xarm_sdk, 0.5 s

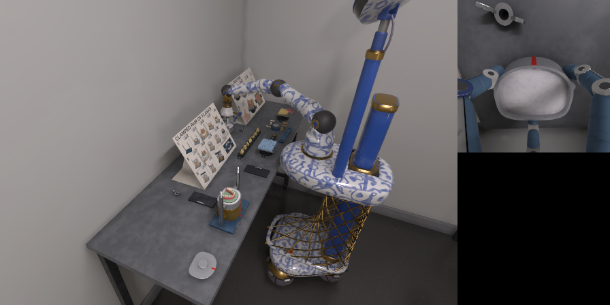R 660 -177 28, 0 1 -100, 51 86 1, 91, tips 0 -54 147, 47 25 147, -46 26 146. Base. Camera -2 1205 902, 35 -74 -58, -90 -43 0
arm.set_servo_cartesian([660.1, -177.2, 28.5, 179.5, -0.1, 149.5])
arm.set_gripper_position(541)
arm.move_thumb(0.0, -53.8, 146.8)
arm.move_index(46.8, 25.4, 146.6)
arm.move_middle(-46.1, 25.6, 146.4)
base.move(0.0, 0.0, 0.0)

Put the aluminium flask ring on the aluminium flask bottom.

arm.set_servo_cartesian([618.3, -151.8, 137.0, 179.4, 0.0, 149.6])
arm.set_gripper_position(452)
arm.move_thumb(0.0, -28.9, 143.2)
arm.move_index(12.0, 7.5, 137.6)
arm.move_middle(-10.3, 6.6, 136.5)
